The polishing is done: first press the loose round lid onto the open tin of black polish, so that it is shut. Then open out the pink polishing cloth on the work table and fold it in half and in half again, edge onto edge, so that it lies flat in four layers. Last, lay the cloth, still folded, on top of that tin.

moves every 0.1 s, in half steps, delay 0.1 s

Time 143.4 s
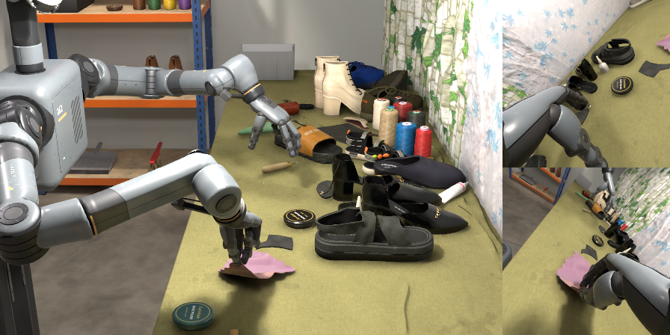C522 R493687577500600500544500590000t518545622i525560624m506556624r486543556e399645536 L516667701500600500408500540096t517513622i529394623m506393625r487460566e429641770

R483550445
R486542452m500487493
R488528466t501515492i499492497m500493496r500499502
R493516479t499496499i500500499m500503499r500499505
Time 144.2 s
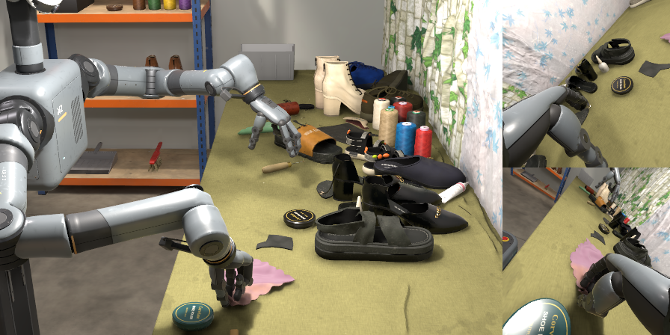C522 R489697566500600500545500590023t517527623i525567624m506567624r487541566e393646535 L516667701500600500408500540096t517513622i529394623m506393625r487460566e429641770

R500496500t500499500m500501500r500500501
R500490500i500499500m500499500
R500480500
R498472500
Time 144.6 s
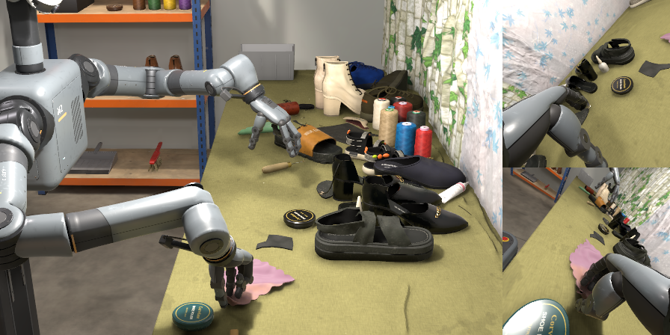C522 R489694566500600500545500589024t517526623i525567625m506567624r487541567e393645535 L516667701500600500408500540096t517513622i529394623m506393625r487460566e429641770

R498472500
R500478500
R500488500
R500496500
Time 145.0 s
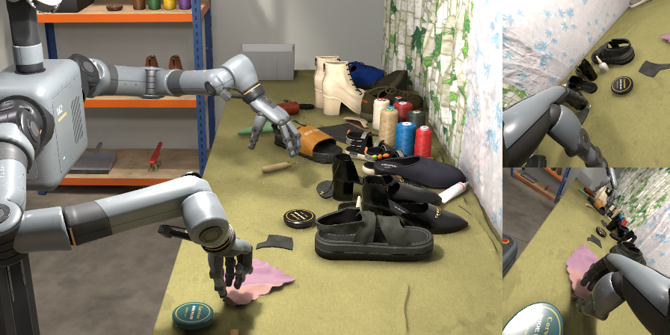C522 R489690566500600500545500590024t517526623i525567625m506567624r487541567e393643535 L516667701500600500408500540096t517513622i529394623m506393625r487460566e429641770

hold
hold
R502510502t500498500i500502500m500502500
R505520505498498500500
R507528505i500502500
